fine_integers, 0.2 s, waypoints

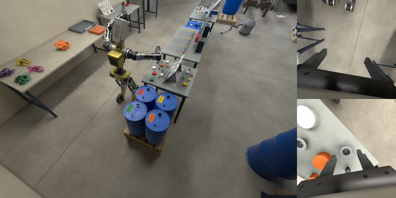R 441 -374 52, 0 0 -100, 50 87 0, 60. L 469 168 386, 0 0 -100, 0 100 0, 110. Base. Camera -1098 -1020 1257, 53 28 -80, 47 -88 1
44084,-37400,5225,8077,30349,15,5994,46948,16810,38570,-2,31400,9,11000,0,0,0

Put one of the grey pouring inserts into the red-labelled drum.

44070,-37500,3525,8070,30302,37,5994,46934,16807,38579,-2,31399,9,11000,11,0,-1
